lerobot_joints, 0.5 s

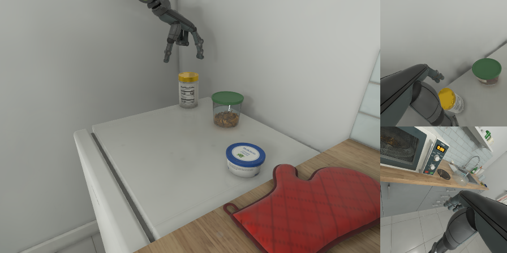R joints 28 47 96 43 -84 12, 687 -495 243, 0 0 -100, 100 0 0, 114, tips 18 -13 147, 25 124 148, 5 125 149, -15 125 145, -33 123 122. L joints -19 87 89 59 -45 52, 448 826 209, -1 -1 -100, -73 -68 1, 114, tips 18 13 147, 29 -125 148, 7 -125 149, -11 -48 78, -26 -47 70. Torso joints 883. Camera 661 -26 391, -19 86 -47, 98 22 -1
{"right_j1.pos": 27.6, "right_j2.pos": 46.7, "right_j3.pos": 96.0, "right_j4.pos": 42.8, "right_j5.pos": -84.1, "right_j6.pos": 12.2, "right_grip.pos": 100, "right_thumb_x.pos": 17.7, "right_thumb_y.pos": -12.7, "right_thumb_z.pos": 147.0, "right_index_x.pos": 25.1, "right_index_y.pos": 124.1, "right_index_z.pos": 148.4, "right_middle_x.pos": 4.7, "right_middle_y.pos": 124.6, "right_middle_z.pos": 149.1, "right_ring_x.pos": -14.9, "right_ring_y.pos": 125.1, "right_ring_z.pos": 144.7, "right_little_x.pos": -33.4, "right_little_y.pos": 122.9, "right_little_z.pos": 122.4, "left_j1.pos": -18.8, "left_j2.pos": 87.5, "left_j3.pos": 88.9, "left_j4.pos": 59.4, "left_j5.pos": -44.9, "left_j6.pos": 52.0, "left_grip.pos": 100, "left_thumb_x.pos": 17.9, "left_thumb_y.pos": 12.9, "left_thumb_z.pos": 146.7, "left_index_x.pos": 28.6, "left_index_y.pos": -124.6, "left_index_z.pos": 148.3, "left_middle_x.pos": 7.3, "left_middle_y.pos": -124.8, "left_middle_z.pos": 148.6, "left_ring_x.pos": -11.4, "left_ring_y.pos": -47.5, "left_ring_z.pos": 78.0, "left_little_x.pos": -25.7, "left_little_y.pos": -47.3, "left_little_z.pos": 70.1, "t1.pos": 882.9}

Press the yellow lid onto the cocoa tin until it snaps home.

{"right_j1.pos": 27.6, "right_j2.pos": 46.6, "right_j3.pos": 96.1, "right_j4.pos": 42.7, "right_j5.pos": -84.1, "right_j6.pos": 12.2, "right_grip.pos": 100, "right_thumb_x.pos": 17.7, "right_thumb_y.pos": -12.6, "right_thumb_z.pos": 147.0, "right_index_x.pos": 25.1, "right_index_y.pos": 124.1, "right_index_z.pos": 148.4, "right_middle_x.pos": 4.7, "right_middle_y.pos": 124.6, "right_middle_z.pos": 149.1, "right_ring_x.pos": -14.9, "right_ring_y.pos": 125.1, "right_ring_z.pos": 144.7, "right_little_x.pos": -33.4, "right_little_y.pos": 122.9, "right_little_z.pos": 122.4, "left_j1.pos": -26.6, "left_j2.pos": 95.7, "left_j3.pos": 100.0, "left_j4.pos": 55.4, "left_j5.pos": -42.9, "left_j6.pos": 68.7, "left_grip.pos": 100, "left_thumb_x.pos": 17.8, "left_thumb_y.pos": 12.7, "left_thumb_z.pos": 146.7, "left_index_x.pos": 28.6, "left_index_y.pos": -124.5, "left_index_z.pos": 148.3, "left_middle_x.pos": 7.2, "left_middle_y.pos": -124.8, "left_middle_z.pos": 148.5, "left_ring_x.pos": -11.5, "left_ring_y.pos": -47.5, "left_ring_z.pos": 78.1, "left_little_x.pos": -24.7, "left_little_y.pos": -46.3, "left_little_z.pos": 71.0, "t1.pos": 882.9}
